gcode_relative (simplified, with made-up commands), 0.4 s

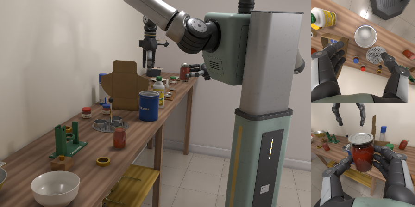R 453 -5 226, 30 93 -20, 95 -31 1, 47, tips 0 -33 144, 23 32 147, 0 32 147, -23 32 147. L 469 213 274, 0 1 -100, -90 43 0, 93, tips 0 56 145, 23 -54 147, 0 -55 147, -23 -54 147. Base. Camera -994 988 590, 83 -47 -29, -48 -88 4

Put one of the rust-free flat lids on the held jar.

T1 G91 G1 X0.9 Y-0.2 Z-0.4 A0.0 B0.0 C0.0 S32.3
T2 G91 G1 X0.9 Y-0.2 Z-0.4
M100 (base) -92.9 84.7 0.3
